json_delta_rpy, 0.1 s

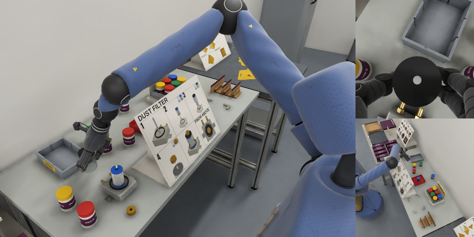R 774 188 92, 35 21 -91, 49 -87 -1, 50, tips 0 -36 176, 15 37 178, -15 37 178. Base. Camera 46 486 774, 56 -60 -56, -72 -69 1

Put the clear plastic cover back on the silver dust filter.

{"arm": {"position": {"x": -14.5, "y": -4.3, "z": 16.1}, "rotation": {"roll": -0.1, "pitch": 0.2, "yaw": -1.9}, "grip": 0.23}}
